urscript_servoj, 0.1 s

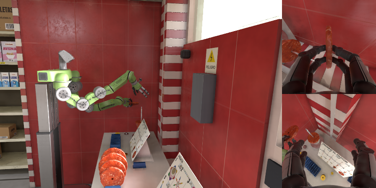R joints -18 55 53 16 46 -104 105, 740 79 554, 50 41 -76, 63 -78 0, 126, tips 18 -74 147, 18 74 147, -18 74 147, -18 -74 147. L joints -9 -10 74 46 -39 -91 -78, 642 336 406, 50 82 -29, -3 35 93, 8, tips 19 11 146, 18 -13 146, -18 -12 146, -18 12 146. Torso joints 769. Base. Camera 538 -1669 864, 11 98 -17, 99 -11 1
servoj([-0.3160, 0.9612, 0.9337, 0.2754, 0.8054, -1.8163, 1.8402]) # right
rq_move(0) # right
set_thumb([0.018, -0.074, 0.147]) # right
set_index([0.018, 0.074, 0.147]) # right
set_middle([-0.018, 0.074, 0.147]) # right
set_ring([-0.018, -0.074, 0.147]) # right
servoj([-0.1546, -0.1664, 1.2861, 0.8097, -0.6780, -1.5802, -1.3570]) # left
rq_move(239) # left
set_thumb([0.019, 0.011, 0.146]) # left
set_index([0.018, -0.013, 0.146]) # left
set_middle([-0.018, -0.012, 0.146]) # left
set_ring([-0.018, 0.012, 0.146]) # left
set_torso([0.769])
set_base([0.000, 0.000, 0.0000])

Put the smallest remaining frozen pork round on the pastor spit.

servoj([-0.3156, 0.9603, 0.9346, 0.2754, 0.8064, -1.8169, 1.8402]) # right
servoj([-0.1699, -0.1312, 1.2070, 0.7842, -0.8711, -1.4079, -1.3923]) # left
rq_move(255) # left
set_thumb([0.019, -0.020, 0.126]) # left
set_index([0.018, 0.031, 0.114]) # left
set_middle([-0.018, 0.031, 0.114]) # left
set_ring([-0.018, -0.030, 0.116]) # left
set_base([0.000, 0.000, -0.0002])
